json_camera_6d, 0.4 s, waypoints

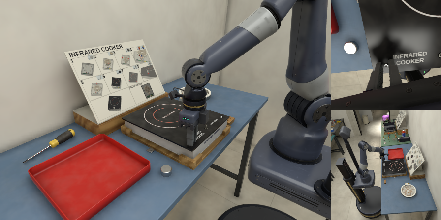R 86 98 668, 1 89 45, 48 -40 78, 15. Base. Camera 466, 0 -89 -45
{"arm": {"position": [0.086, 0.098, 0.668], "rotation": [-0.875, -0.208, 0.437, 0.484, -0.395, 0.781], "gripper": 0.015}, "base": [0.000, 0.000, 0.000]}

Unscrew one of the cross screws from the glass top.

{"arm": {"position": [0.085, 0.098, 0.668], "rotation": [-0.102, -0.442, 0.891, 0.995, -0.054, 0.087], "gripper": 0.015}, "base": [0.000, 0.000, 0.000]}
